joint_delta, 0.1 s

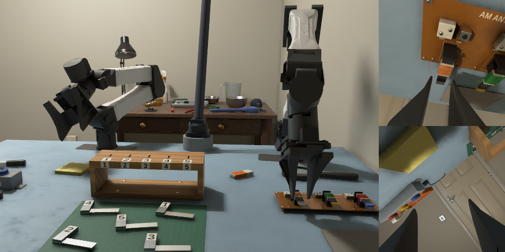R joints -23 -73 165 23 65 17, 275 -299 102, 92 8 -38, 11 89 44, 75. L joints 3 13 109 32 95 10, 446 288 44, 44 6 -90, -14 99 0, 28. Camera 1156 206 322, -96 -20 -20, -20 98 0

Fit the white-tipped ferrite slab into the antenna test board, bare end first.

L500479474551500500529
